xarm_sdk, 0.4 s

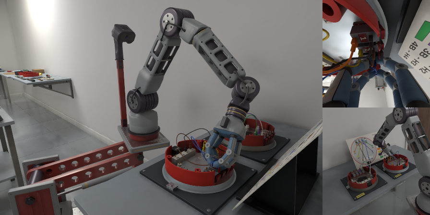R 379 -564 74, -56 -25 -79, 34 -94 6, 0, tips 17 -10 144, 18 5 145, -18 7 147, -18 -8 147. Base. Camera 22 -1037 414, 34 90 -27, 93 -36 -2
arm.set_servo_cartesian([379.2, -563.5, 74.3, 175.4, 37.8, 17.0])
arm.set_gripper_position(0)
arm.move_thumb(17.4, -10.0, 144.2)
arm.move_index(18.4, 4.8, 144.6)
arm.move_middle(-18.4, 7.3, 147.3)
arm.move_ring(-18.4, -7.5, 147.2)
base.move(0.0, 0.0, 0.0)

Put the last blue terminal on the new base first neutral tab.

arm.set_servo_cartesian([379.3, -564.6, 70.6, 175.3, 38.0, 16.8])
arm.move_thumb(18.5, 17.9, 127.3)
arm.move_index(18.4, -34.0, 114.2)
arm.move_middle(-18.4, -38.7, 109.9)
arm.move_ring(-18.4, 38.3, 109.8)
